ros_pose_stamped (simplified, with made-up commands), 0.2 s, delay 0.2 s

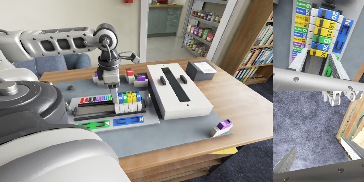R 298 -358 301, 0 0 -100, 0 100 0, 110. L 265 382 101, 0 0 -100, -54 -84 -1, 55. Base. Head 49 40. Camera 96 64 411, 51 58 -64, 75 -66 0
right_pose: {position: {x: 0.2980, y: -0.3577, z: 0.3006}, orientation: {x: 0.000, y: 1.000, z: -0.001, w: 0.000}}
right_gripper: {position: 0.1100}
left_pose: {position: {x: 0.2653, y: 0.3824, z: 0.1010}, orientation: {x: -0.960, y: 0.279, z: -0.002, w: 0.002}}
left_gripper: {position: 0.0549}
base: {forward: 0.0000, left: 0.0000, turn_left: 0.000}
head: {pan: 0.850, tilt: 0.699}

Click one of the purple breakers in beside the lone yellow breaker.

right_pose: {position: {x: 0.2981, y: -0.3578, z: 0.3005}, orientation: {x: 0.000, y: 1.000, z: -0.001, w: 0.000}}
left_pose: {position: {x: 0.2870, y: 0.3500, z: 0.1458}, orientation: {x: -0.940, y: 0.341, z: -0.003, w: 0.002}}
base: {forward: 0.0001, left: -0.0001, turn_left: 0.000}
head: {pan: 0.848, tilt: 0.699}
